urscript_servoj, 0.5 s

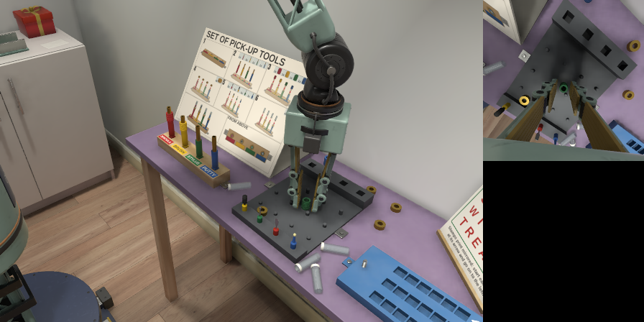R joints 43 52 95 0 33 -73, 643 -563 30, 0 0 -100, 50 -87 0, 31. Torso joints 146. Camera 74 -961 637, 54 59 -59, 74 -67 1
servoj([0.7439, 0.8999, 1.6629, 0.0044, 0.5759, -1.2714])
rq_move(210)
set_torso([0.146])

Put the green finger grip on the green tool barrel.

servoj([0.7438, 0.9020, 1.6631, 0.0043, 0.5724, -1.2712])
rq_move(255)
